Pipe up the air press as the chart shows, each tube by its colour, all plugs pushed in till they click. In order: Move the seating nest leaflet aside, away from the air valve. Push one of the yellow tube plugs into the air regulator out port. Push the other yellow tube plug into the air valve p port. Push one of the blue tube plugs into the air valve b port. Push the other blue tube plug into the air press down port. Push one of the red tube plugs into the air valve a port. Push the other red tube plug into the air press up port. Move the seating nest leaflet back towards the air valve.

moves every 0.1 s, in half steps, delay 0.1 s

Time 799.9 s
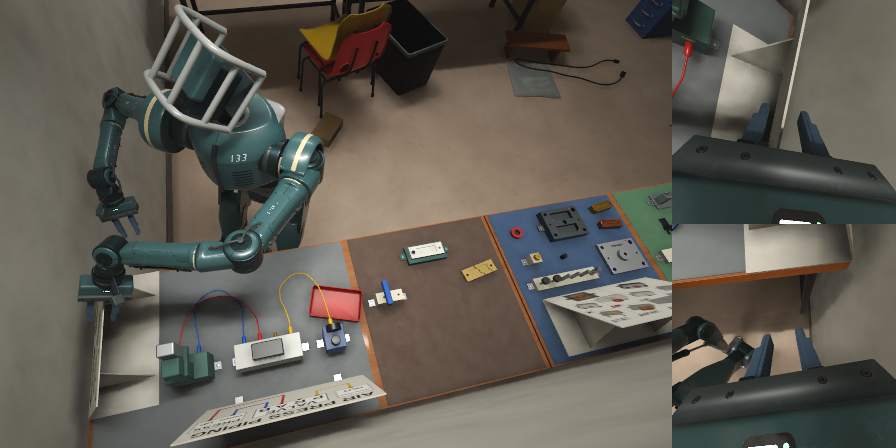C563 R339796380518587453406500465032e324745481 L360747298466577446416450481039e454706330

L500500500
hold
hold
hold
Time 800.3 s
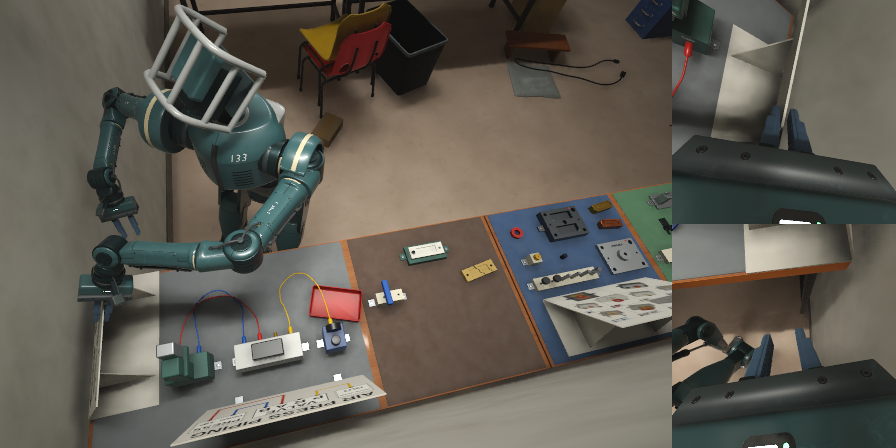C563 R339796380518587453406500465032e324745481 L360747298466577446416450481007e454706330

hold
hold
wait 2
L500484500
L500466502500502500500
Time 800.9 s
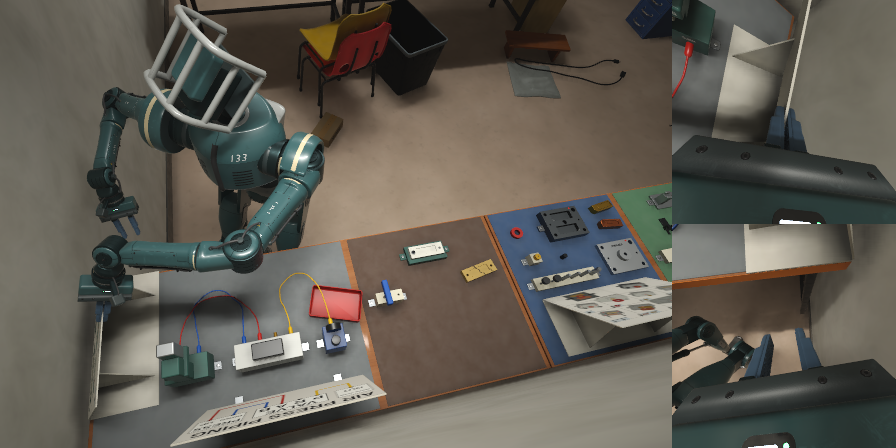C563 R339796380518587453406500465032e324745481 L360747298466577446415450481003e454705330

L504448506
L510442514498506502500
L524454528498516502500
L536474542500522502500
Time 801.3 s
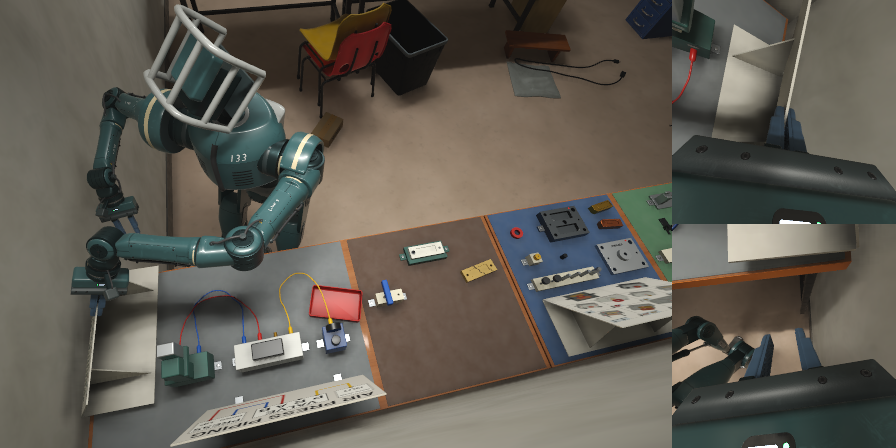C563 R339796380518586453406500465032e324745481 L362737300464577447415450485003e456701330

L542488546500526502500e564488480
L542496544500528502500
L542500538500530500500
L540500532500532500500
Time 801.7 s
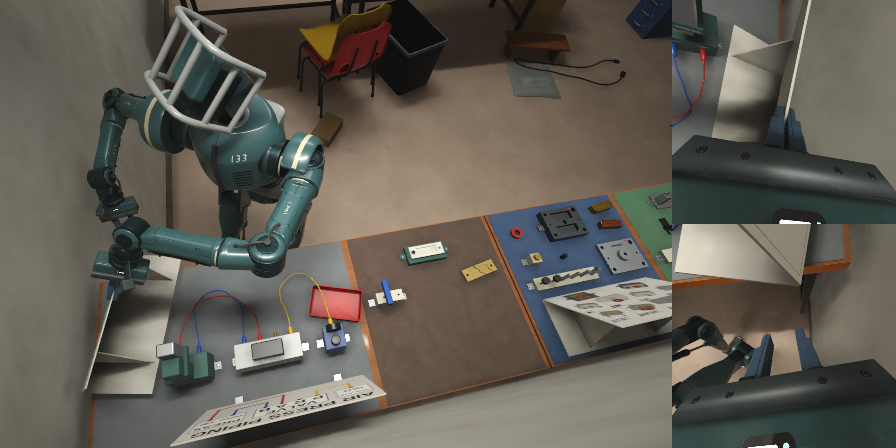C563 R339796380518586453406500465032e324745481 L371735309454577456414450503003e469699326

L538500526500534502500
L536500520500534502500
L532498514500534500500
L528498508500536500500
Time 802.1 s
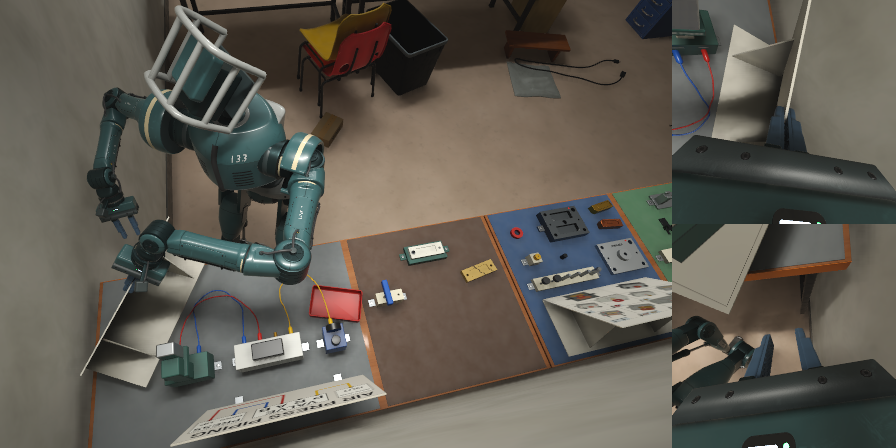C563 R339796380518586453406500465032e324745481 L380735315443577472418450528003e486702322

L526500504500536502500
L524498500498534502500
L526498500498534502500
L532498502500534502500
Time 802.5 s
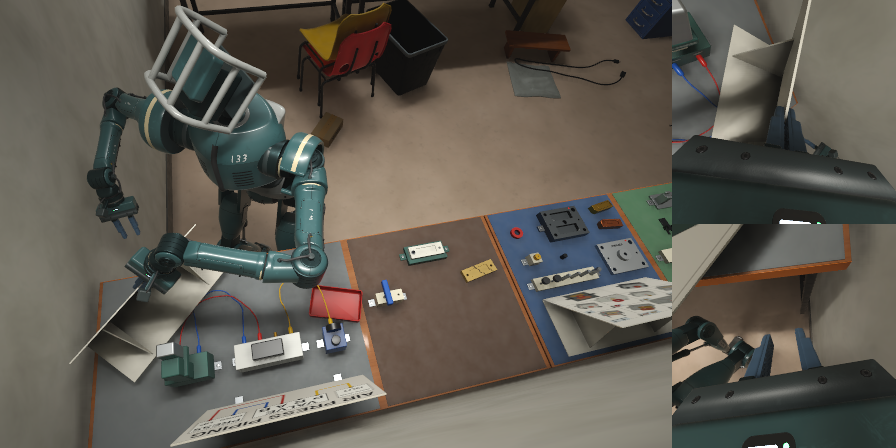C563 R339796380518587453406500465032e324745481 L386735315437577488429450550003e494707322

L542500502500534500500
L548498502500532500500
L554498504500530502500
L556498504500528502500
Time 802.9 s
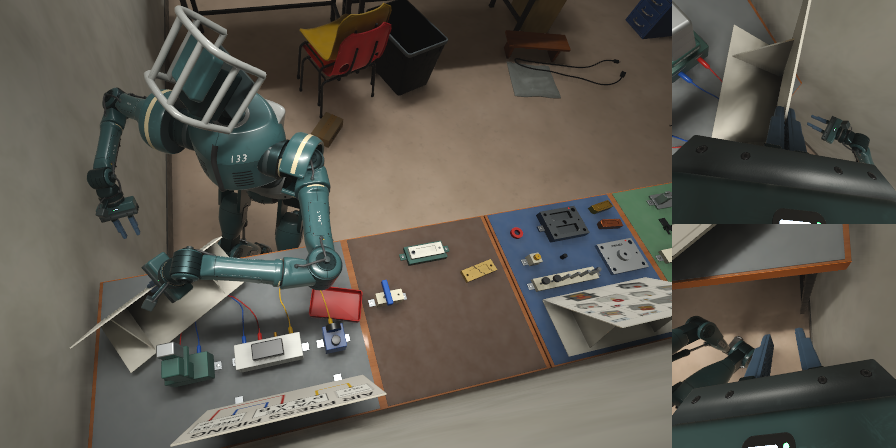C563 R339796380518586453406500465032e324745481 L396735316437577504444450566003e503711323

L558500506500528500500
L556500506500530500500
L556498506500530502500
L556500506500528502500
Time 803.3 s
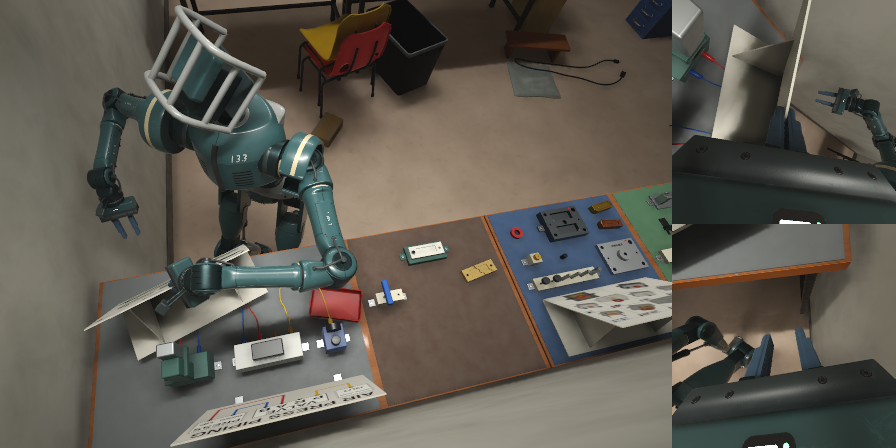C563 R339796380518586453406500465032e324745481 L407735317439577517458450576003e510714324

L550508506500524500500
L542520506502522500500
L526534504502514500500e520512508
L512542502
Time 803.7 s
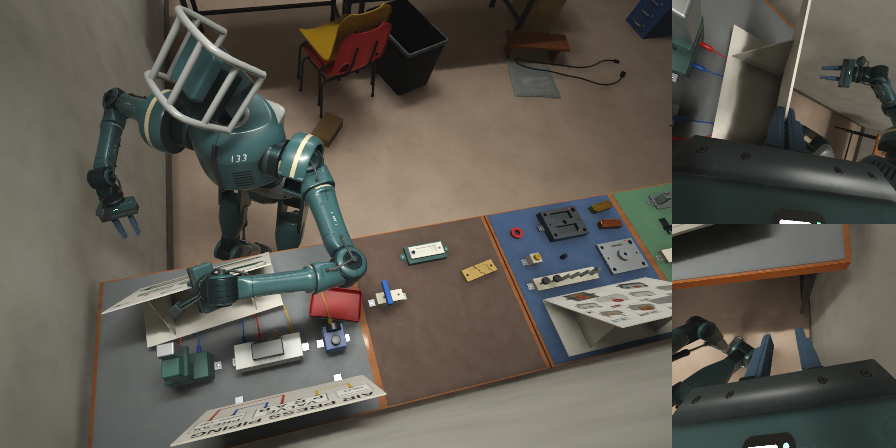C563 R339796380518587453406500465032e324745481 L418739318443577528473450582003e517718327

L504536502
L500528500
L500516500
hold
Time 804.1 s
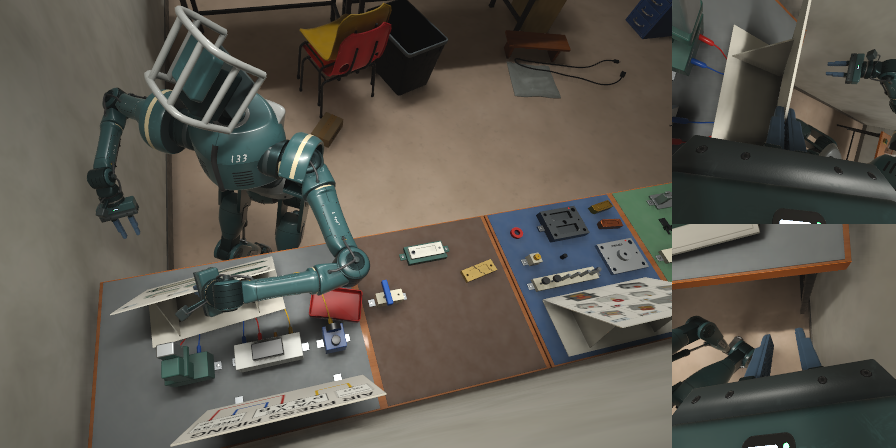C563 R339796380518587453406500465032e324745481 L418745318443577528473450582003e519720327

hold
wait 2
L500502500502502500529
hold
hold
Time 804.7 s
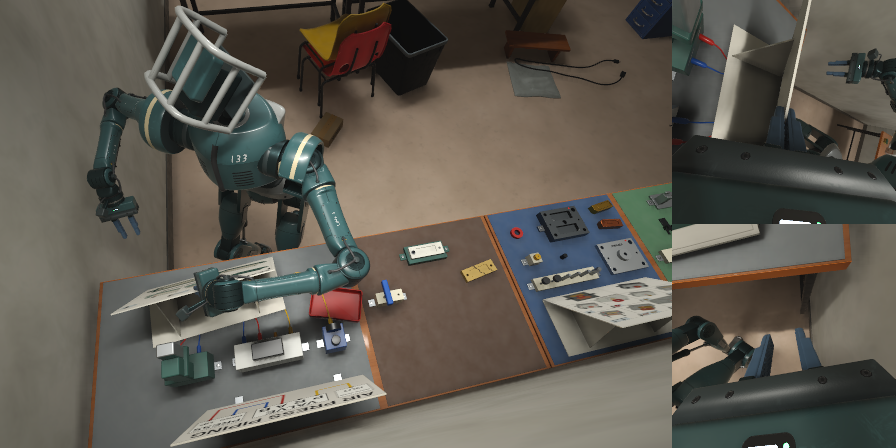C563 R339796380518587453406500465032e324745481 L418746318443577528474450583007e519720327

hold
hold
hold
hold
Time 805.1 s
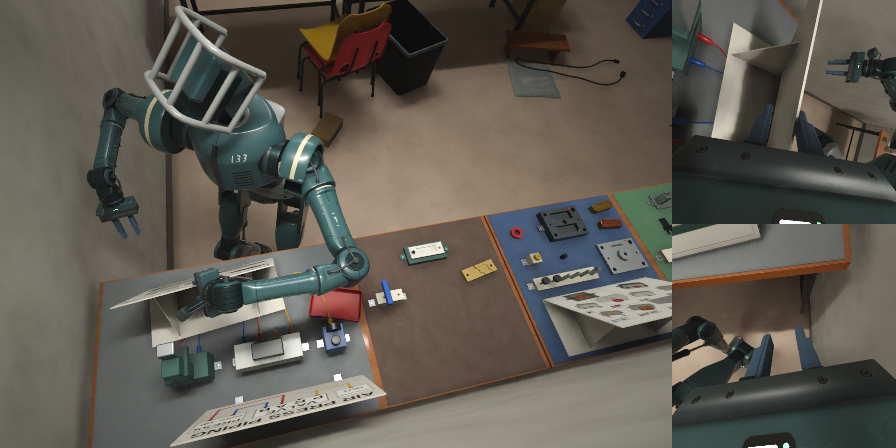C563 R339796380518587453406500465032e324745481 L418746318443577529474450582032e518720327

hold
L502478490
L508456476
L514434468
L522420468
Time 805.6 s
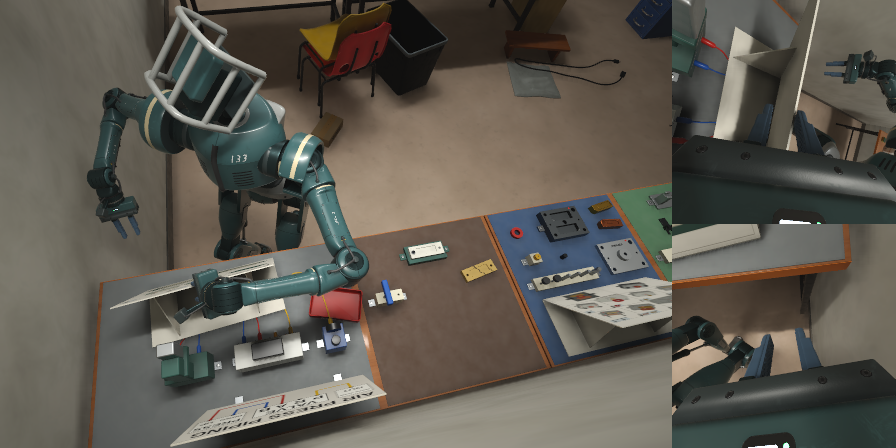C563 R339796380518587453406500465032e324745481 L419739314443577529474450582032e517717326

L538416484
L552420506
L564430528
L568442543
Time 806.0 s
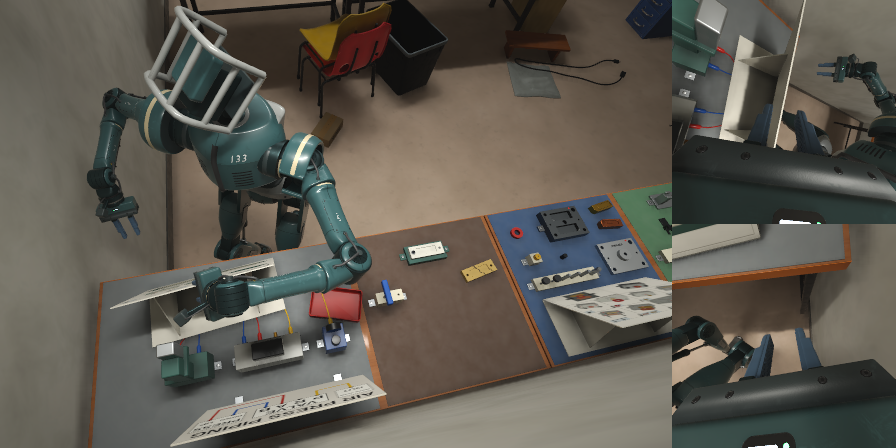C563 R339796380518587453406500465032e324745481 L427724312443577529474449582032e520712328

L570450551
L570452555
L568456559
L566460557500500498500e554486542
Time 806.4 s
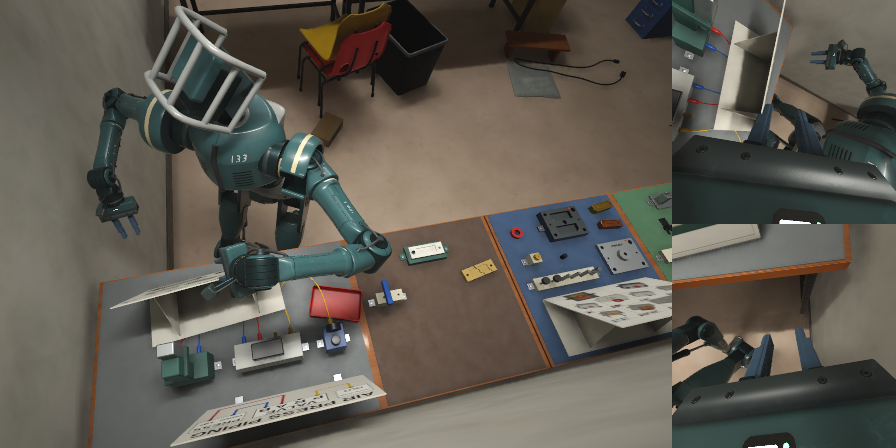C563 R339796380518586453406500465032e324745481 L442711322443577529474450582032e532708334

L556466548
L544472538
L522486520
L506496506
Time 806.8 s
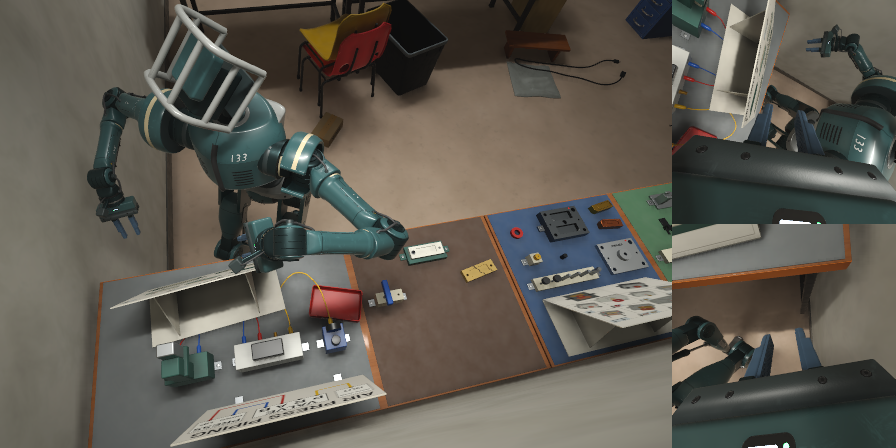C563 R339796380518587453406500465032e324745481 L455703334443577528473450582032e542706342

hold
hold
hold
hold
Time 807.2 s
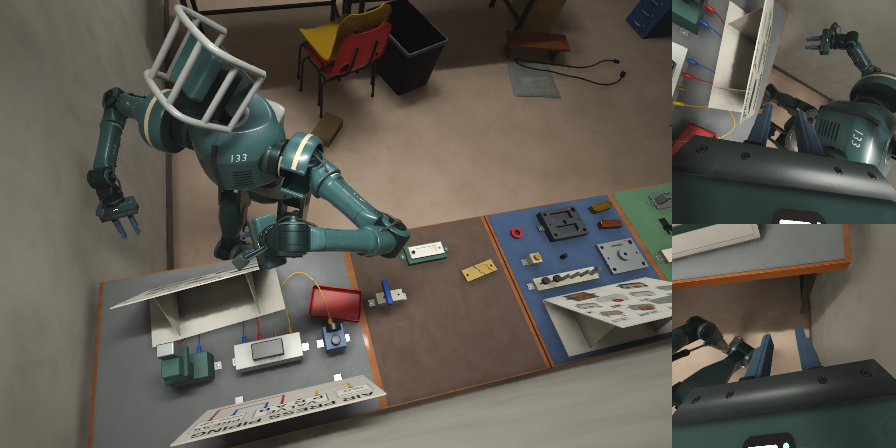C563 R339796380518587453406500465032e324745481 L456703334443577529473450582032e542706342

hold
hold
hold
hold
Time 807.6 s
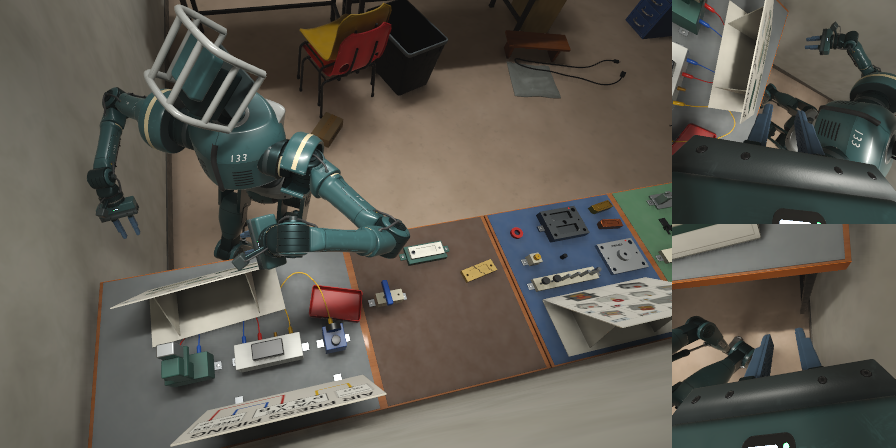C563 R339796380518587453406500465032e324745481 L456703334443577529473450582032e542706342

done
